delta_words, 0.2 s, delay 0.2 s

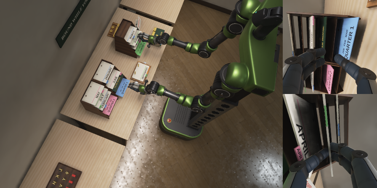R 98 1550 1110, -93 9 35, -8 -100 3, 0, tips 0 -9 145, 12 7 147, -12 7 147. L 35 1574 643, -84 43 34, 40 90 -15, 18, tips 0 18 145, 12 -17 147, -12 -17 147. Base. Camera 1723, 7 94 35, 100 -7 0

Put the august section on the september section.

R right 88 up 5 near 54 tipaway 2 tipleft 5t500521488i500483492m500483490 L left 80 up 35 near 80 ccw 1 open 1t500500501i500499500m500500500 B500500500
